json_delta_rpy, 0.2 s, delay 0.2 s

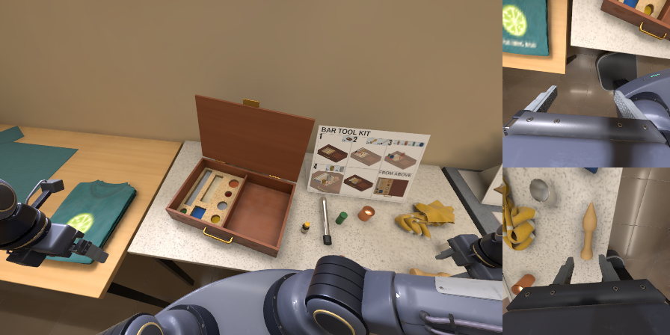R 49 -628 119, 0 1 -100, -98 22 0, 47. L 270 329 302, 0 0 -100, -34 -94 0, 110. Base. Head -14 50. Camera 44 -20 766, 62 -15 -77, -24 -97 0

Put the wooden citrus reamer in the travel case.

{"right": {"position": {"x": -1.6, "y": -2.3, "z": -0.9}, "rotation": {"roll": 0.1, "pitch": 0.2, "yaw": -0.6}}}
